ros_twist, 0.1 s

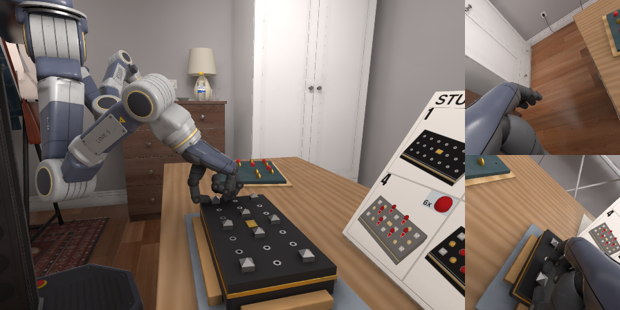R 332 -518 47, 0 0 -100, 96 -28 0, 11, tips 18 28 107, 18 65 108, 7 44 65, -10 41 57, -22 41 51. L 402 175 194, 0 -1 -100, -100 0 0, 96, tips 15 12 123, 21 -106 124, 4 -106 125, -13 -107 122, -28 -104 102. Base. Camera 108 -942 248, 51 83 -21, 85 -52 0

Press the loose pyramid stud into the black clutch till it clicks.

right_twist: {linear: {x: 0.007, y: -0.006, z: 0.050}, angular: {x: 0.00, y: 0.00, z: 0.00}}
right_gripper: {position: 0.010}
right_thumb: {thumb_x: 0.000, thumb_y: 0.000, thumb_z: 0.000}
right_index: {index_x: 0.000, index_y: 0.000, index_z: 0.000}
right_middle: {middle_x: 0.000, middle_y: 0.004, middle_z: 0.013}
right_ring: {ring_x: 0.000, ring_y: 0.000, ring_z: 0.000}
right_little: {little_x: 0.000, little_y: -0.001, little_z: 0.013}
left_twist: {linear: {x: 0.000, y: 0.000, z: 0.000}, angular: {x: 0.00, y: 0.00, z: 0.00}}
left_gripper: {position: 0.096}
left_thumb: {thumb_x: 0.000, thumb_y: 0.000, thumb_z: 0.000}
left_index: {index_x: 0.000, index_y: 0.000, index_z: 0.000}
left_middle: {middle_x: 0.000, middle_y: 0.000, middle_z: 0.000}
left_ring: {ring_x: 0.000, ring_y: 0.000, ring_z: 0.000}
left_little: {little_x: 0.000, little_y: 0.000, little_z: 0.000}
cmd_vel: {linear: {x: 0.000, y: 0.000}, angular: {z: 0.00}}
